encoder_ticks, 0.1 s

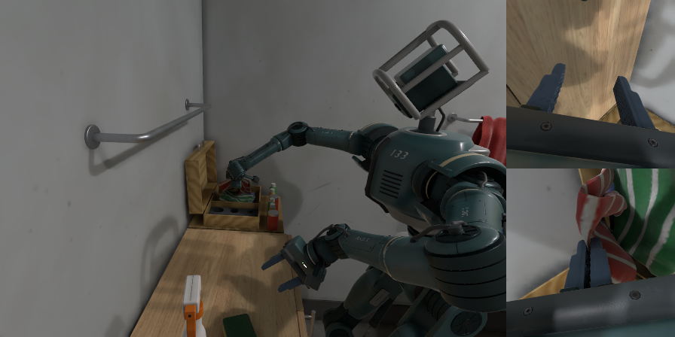R joints 94 40 -122 70 52 -95 38, 555 -493 130, 3 -86 -50, 4 51 -86, 3. L joints 97 57 -126 135 18 -50 -4, 432 152 100, 66 -30 -69, 63 -29 72, 58. Torso joints 392. Base. Camera 513 781 585, -2 -95 -30, -100 1 3
3113,2503,660,2847,2635,964,2486,3,3155,2693,609,3582,2256,1479,2000,58,392,0,0,2048

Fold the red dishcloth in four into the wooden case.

3106,2497,659,2852,2630,957,2500,0,3155,2693,609,3582,2256,1479,2000,58,392,0,0,2048
